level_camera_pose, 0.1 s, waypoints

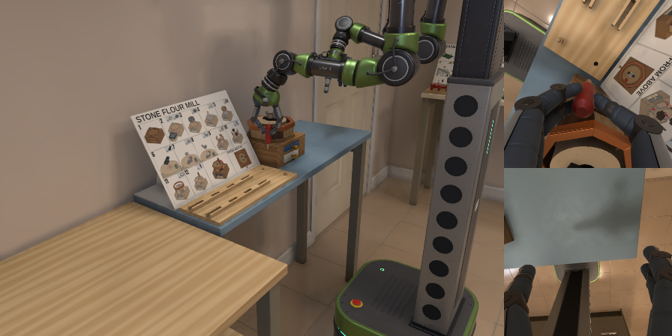R 333 345 1705, 1 100 0, 61 0 79, 126, tips 0 -75 145, 12 74 147, -12 74 147. L 39 416 1353, 1 100 -1, -99 1 17, 12, tips 0 13 144, 12 -15 146, -12 -17 146. Base. Camera 1387, -1 38 92, 100 3 0
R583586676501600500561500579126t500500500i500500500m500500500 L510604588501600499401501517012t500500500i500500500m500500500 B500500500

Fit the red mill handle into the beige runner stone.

R583586676501600500562500579126m500499500 L519585601503600499403504526000t500470481i500527487m500527487
